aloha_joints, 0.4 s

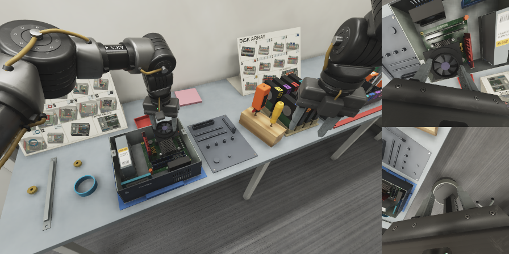R joints 134 44 -121 125 -74 26 10, 430 -309 307, 0 0 -100, -41 -91 0, 56. L joints 100 1 -115 66 -71 19 -34, 606 68 146, 0 0 -100, 18 98 0, 63. Torso joints 778. Base. Head -3 47. Camera 130 -4 648, 68 -3 -73, -5 -100 0
[1.742, 0.013, -2.005, 1.150, -1.243, 0.331, -0.597, 0.57, 2.343, 0.769, -2.104, 2.183, -1.296, 0.455, 0.177, 0.51, 0.778, 0.000, 0.000, 0.000, -0.051, 0.819]

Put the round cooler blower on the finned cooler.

[1.654, 0.007, -2.031, 1.125, -1.187, 0.268, -0.600, 0.48, 2.343, 0.770, -2.104, 2.184, -1.296, 0.455, 0.178, 0.51, 0.778, 0.000, 0.000, 0.000, -0.049, 0.821]
